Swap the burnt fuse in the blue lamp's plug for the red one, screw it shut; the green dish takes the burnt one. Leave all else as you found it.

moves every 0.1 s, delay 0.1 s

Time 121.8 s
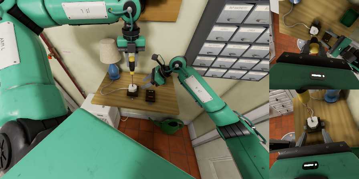C548 R513597346431572512518500598056e607600279 L497567347500600500600500497028e404515342

L501501499500460500500
L501501499500447500500e502491496
L501501499500444500500
L501501499500444500500
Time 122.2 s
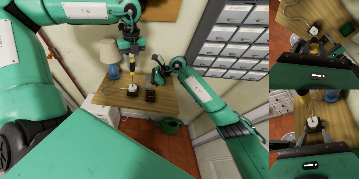C548 R513597346431572512518500598056e607600279 L497567348500600500590500543028e405512341

L501501499500444500500e502489494
L500501499500444500500
L500501500500444500500e502489494
L500501500500443500500
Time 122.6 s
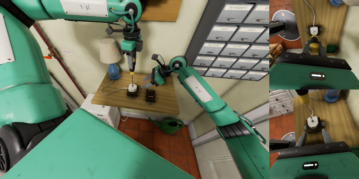C548 R513597346431572512518500598056e606600279 L497567348500600500519500598028e405505337

L500501500500443500500
L500501499500444500500e504486492
L500501499500444500500
L500501499500444500500
